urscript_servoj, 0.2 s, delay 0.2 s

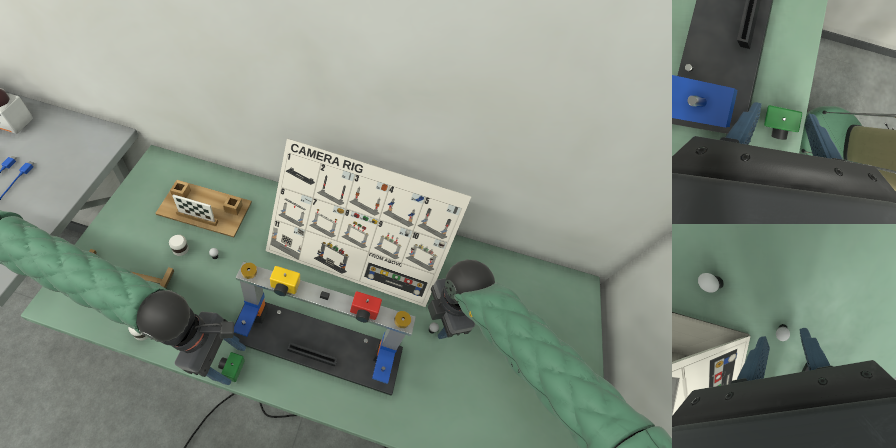R joints 93 68 -118 103 -95 66 -82, 697 -503 53, 0 0 -100, -88 -48 0, 44. L joints 65 34 -98 128 56 -56 7, 475 -98 47, 0 -50 -86, -100 1 -1, 62. Torso joints 729. Base. Camera 270 -313 978, 55 10 -83, 28 -96 8
servoj([1.6293, 1.1870, -2.0536, 1.8055, -1.6657, 1.1497, -1.4382]) # right
rq_move(153) # right
servoj([1.1384, 0.5913, -1.7025, 2.2330, 0.9841, -0.9765, 0.1199]) # left
rq_move(110) # left
set_torso([0.729])
set_base([0.000, 0.000, 0.0000])

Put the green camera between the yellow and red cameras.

servoj([1.1047, 0.5893, -1.7159, 2.2060, 0.9469, -0.9566, 0.1174]) # left
set_base([0.000, 0.000, 0.0001])
